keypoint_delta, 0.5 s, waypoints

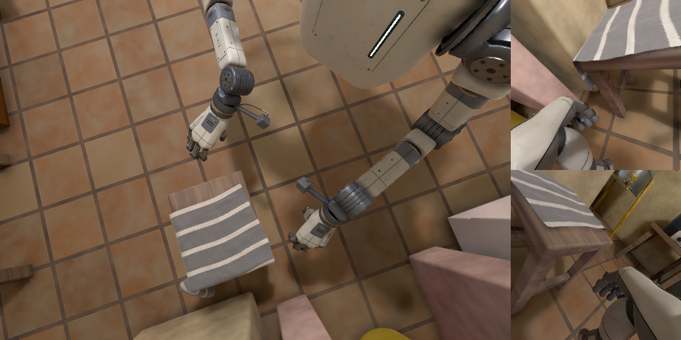R -126 727 181, -11 99 -10, -67 -15 -73, 60, tips 15 9 124, 21 84 126, 4 85 125, -12 85 122, -27 89 109. L 116 757 -30, -11 98 15, 45 -8 89, 60, tips 15 -9 124, 21 -84 126, 4 -85 125, -12 -85 122, -27 -89 109. Camera 977, -1 99 16, 100 1 0

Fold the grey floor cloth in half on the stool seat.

R580434482443499453450469495t500504500i500496500m500498500r500495500l500493500 L552496431431470530471489546t500495500i500504500m500502500r500505500l500507500
